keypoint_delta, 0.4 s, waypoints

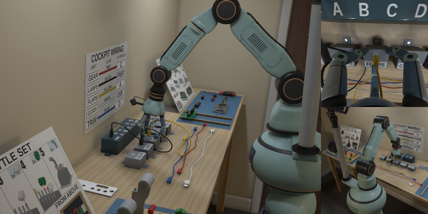R -7 580 1549, -13 99 -2, 69 11 72, 49, tips 0 -30 147, 32 20 147, -25 16 144. Base. Camera 636, 2 29 96, 100 -7 0

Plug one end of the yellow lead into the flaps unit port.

R500500501498499494506501502t500500500i494495500m487510503 B500500500
